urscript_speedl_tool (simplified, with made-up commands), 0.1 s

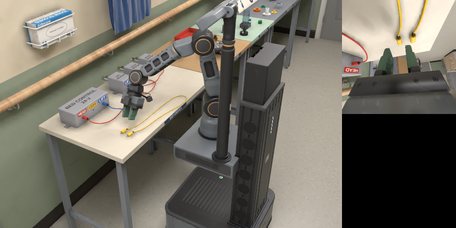R -222 979 1513, -28 89 -36, 79 0 -62, 30. Base. Camera 1052, -1 54 84, 100 2 0

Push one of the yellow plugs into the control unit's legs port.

speedl(in_tool([-0.010, 0.001, 0.048, 0.07, 0.18, -0.03]), a=5)
rq_move(175)
set_base([0.000, 0.000, 0.00])
